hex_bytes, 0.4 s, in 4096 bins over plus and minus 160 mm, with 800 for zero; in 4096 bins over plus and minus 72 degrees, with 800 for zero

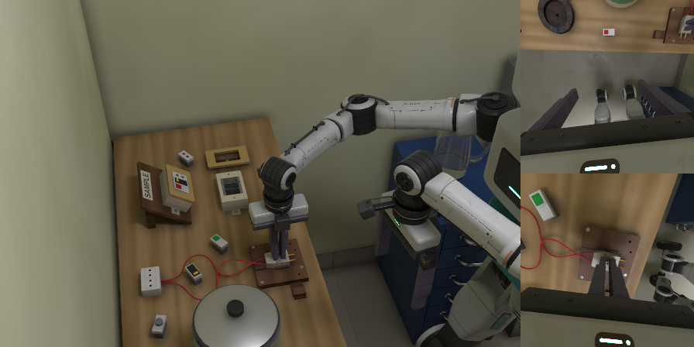R 19 1215 1080, 0 100 0, 97 0 24, 8. L 243 990 821, 0 100 0, -35 0 94, 128. Camera 1259, -1 66 75, 100 2 0

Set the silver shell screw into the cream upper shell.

8018008007FB7F2B63D27800800800800800800000
